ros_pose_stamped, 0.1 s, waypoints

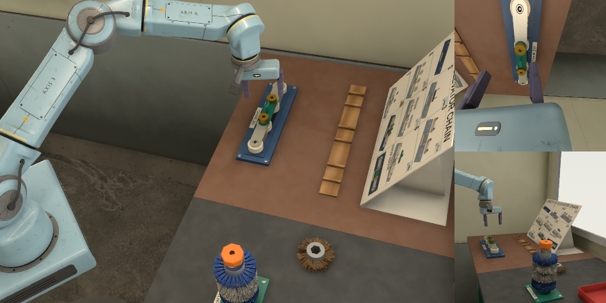R 692 34 156, -2 -7 -100, -83 56 -2, 72. Base. Camera 245 -832 1056, 26 61 -75, 87 -49 -10
pose: {position: {x: 0.6922, y: 0.0343, z: 0.1555}, orientation: {x: 0.467, y: -0.883, z: 0.026, w: 0.026}}
gripper: {position: 0.0715}
base: {forward: 0.0000, left: 0.0000, turn_left: 0.000}

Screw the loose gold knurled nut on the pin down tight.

pose: {position: {x: 0.6835, y: 0.0334, z: 0.1674}, orientation: {x: 0.571, y: -0.819, z: 0.036, w: 0.037}}
base: {forward: -0.0002, left: -0.0002, turn_left: 0.000}
